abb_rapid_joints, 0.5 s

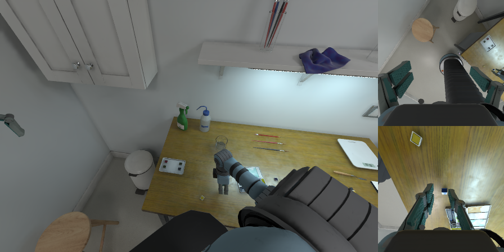R joints 0 25 77 22 -88 -49, 256 -383 57, -17 -5 -98, 69 -72 -8, 33. L joints 104 0 3 0 -108 0, 553 212 535, 0 0 -100, 0 -100 0, 120. Torso joints 502. Camera 86 -47 834, 57 -41 -71, -58 -81 0
T_ROB_R: MoveAbsJ [0.0,25.3,77.5,22.1,-88.3,-49.1], vmax, fine, tool0;
T_ROB_R: g_MoveTo 33.4;
T_ROB_L: MoveAbsJ [104.4,0.0,3.0,-0.1,-107.5,0.0], vmax, fine, tool0;
T_ROB_L: g_MoveTo 120.0;
Set_torso [502.4];

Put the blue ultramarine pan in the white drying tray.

T_ROB_R: MoveAbsJ [4.4,19.4,74.2,5.2,-92.8,-47.3], vmax, fine, tool0;
T_ROB_L: MoveAbsJ [104.6,0.0,2.6,0.0,-107.3,0.0], vmax, fine, tool0;
